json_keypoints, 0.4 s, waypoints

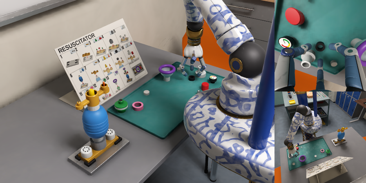R 421 -305 46, 0 -1 -100, 100 4 0, 55, tips 0 -35 146, 30 17 146, -30 18 146. Base. Camera -248 896 833, 54 -64 -55, -78 -63 -3
{"arm": {"points": [421.1, -303.8, 166.3, 383.8, -306.2, 46.4, 458.2, -303.3, 46.3], "thumb": [0.0, -35.3, 146.3], "index": [30.5, 17.4, 146.3], "middle": [-30.5, 17.8, 146.2]}, "base": [0.0, 0.0, 0.000]}

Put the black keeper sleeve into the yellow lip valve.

{"arm": {"points": [421.0, -303.7, 163.2, 383.9, -306.2, 43.1, 458.6, -303.4, 43.3], "thumb": [0.0, -35.6, 146.2], "index": [30.6, 17.5, 146.3], "middle": [-30.6, 17.8, 146.2]}}
